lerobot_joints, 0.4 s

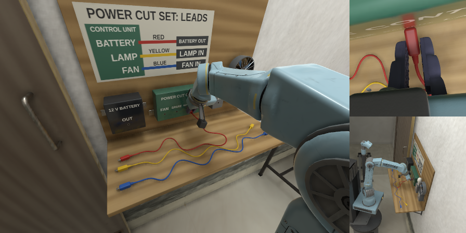R joints 47 -3 59 102 -3 54 -30, 503 132 988, 52 21 -82, 40 -92 1, 14. Torso joints 249. Base. Head 1 32. Camera 29 186 1258, 85 1 -53, 1 -100 0
{"j1.pos": 47.3, "j2.pos": -2.9, "j3.pos": 59.5, "j4.pos": 101.8, "j5.pos": -3.3, "j6.pos": 53.6, "j7.pos": -30.0, "grip.pos": 19, "t1.pos": 248.9, "forward.pos": 0.0, "left.pos": 0.0, "turn_left.pos": 0.0, "pan.pos": 0.8, "tilt.pos": 32.3}

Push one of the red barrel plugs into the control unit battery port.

{"j1.pos": 47.3, "j2.pos": -4.2, "j3.pos": 58.4, "j4.pos": 101.6, "j5.pos": -1.9, "j6.pos": 54.9, "j7.pos": -31.7, "grip.pos": 36, "t1.pos": 248.9, "forward.pos": 0.0, "left.pos": -0.1, "turn_left.pos": 0.0, "pan.pos": 0.7, "tilt.pos": 32.3}
